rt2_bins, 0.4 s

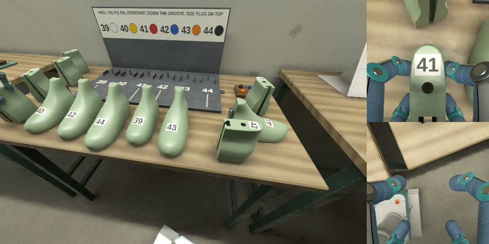R 383 -324 225, 31 -2 -95, -72 -66 -22, 65, tips 0 -40 123, 39 0 123, 0 39 123, -39 0 123. L 215 720 103, 34 13 -93, 86 -43 26, 44, tips 0 28 123, 28 0 123, 0 -29 123, -28 0 123. Base. Head 27 43. Camera 150 37 317, 65 33 -68, 45 -89 0

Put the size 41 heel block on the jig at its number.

0 128 128 128 128 128 128 121 128 128 128 128 128 128 128 128 128 128 128 128 129 128 134 128 128 128 199 128 125 126 125 128 124 128 132 124 132 128 124 128 128 128 128 128
